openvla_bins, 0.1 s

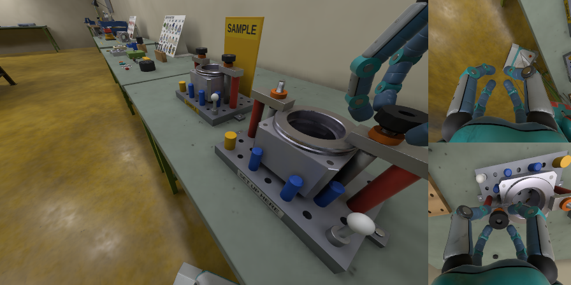R 171 -26 129, 0 75 66, 34 -62 71, 43, tips 0 -28 123, 27 0 123, 0 28 123, -28 0 123. L -349 -240 159, 0 75 66, 72 -46 52, 24, tips 0 19 123, 19 0 123, 0 -19 123, -19 0 124. Base. Camera 1034, 0 -75 -66

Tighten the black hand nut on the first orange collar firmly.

128 128 128 128 93 98 87 128 128 128 128 128 128 128 128 128 128 128 128 128 128 128 128 128 128 50 128 128 128 128 128 128 128 128 128 128 128 128 128 128 128
